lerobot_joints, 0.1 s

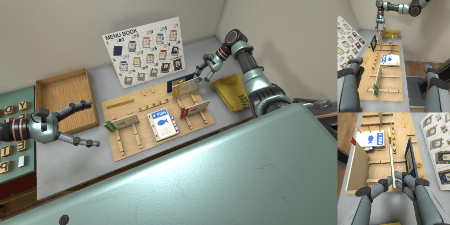R joints 25 32 64 65 -99 -8, 522 -351 150, 1 60 -80, 100 -2 0, 0, tips 0 -8 144, 12 6 146, -12 6 146. L joints -2 38 122 96 -85 30, 381 144 317, 0 -87 -50, -100 0 0, 126, tips 0 75 145, 12 -74 147, -12 -74 147. Torso joints 836. Base. Camera 112 -23 777, 41 -16 -90, -37 -93 0
{"right_j1.pos": 25.1, "right_j2.pos": 31.6, "right_j3.pos": 63.8, "right_j4.pos": 65.1, "right_j5.pos": -99.2, "right_j6.pos": -8.4, "right_grip.pos": 0, "right_thumb_x.pos": 0.0, "right_thumb_y.pos": -8.3, "right_thumb_z.pos": 144.0, "right_index_x.pos": 11.5, "right_index_y.pos": 6.3, "right_index_z.pos": 145.6, "right_middle_x.pos": -11.5, "right_middle_y.pos": 6.4, "right_middle_z.pos": 146.2, "left_j1.pos": -1.9, "left_j2.pos": 37.7, "left_j3.pos": 122.1, "left_j4.pos": 96.2, "left_j5.pos": -85.0, "left_j6.pos": 30.1, "left_grip.pos": 100, "left_thumb_x.pos": 0.0, "left_thumb_y.pos": 75.1, "left_thumb_z.pos": 145.5, "left_index_x.pos": 11.5, "left_index_y.pos": -74.1, "left_index_z.pos": 146.5, "left_middle_x.pos": -11.5, "left_middle_y.pos": -74.1, "left_middle_z.pos": 146.5, "t1.pos": 836.2, "forward.pos": 0.0, "left.pos": 0.0, "turn_left.pos": 0.0}

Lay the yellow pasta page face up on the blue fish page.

{"right_j1.pos": 21.6, "right_j2.pos": 35.0, "right_j3.pos": 71.8, "right_j4.pos": 75.1, "right_j5.pos": -100.8, "right_j6.pos": 3.9, "right_grip.pos": 0, "right_thumb_x.pos": 0.0, "right_thumb_y.pos": 16.4, "right_thumb_z.pos": 128.6, "right_index_x.pos": 11.5, "right_index_y.pos": -12.5, "right_index_z.pos": 135.0, "right_middle_x.pos": -11.5, "right_middle_y.pos": -15.4, "right_middle_z.pos": 134.5, "left_j1.pos": -1.9, "left_j2.pos": 37.8, "left_j3.pos": 122.2, "left_j4.pos": 96.2, "left_j5.pos": -84.9, "left_j6.pos": 30.1, "left_grip.pos": 100, "left_thumb_x.pos": 0.0, "left_thumb_y.pos": 75.2, "left_thumb_z.pos": 145.4, "left_index_x.pos": 11.5, "left_index_y.pos": -74.1, "left_index_z.pos": 146.5, "left_middle_x.pos": -11.5, "left_middle_y.pos": -74.1, "left_middle_z.pos": 146.5, "t1.pos": 836.2, "forward.pos": 0.0, "left.pos": 0.1, "turn_left.pos": 0.0}
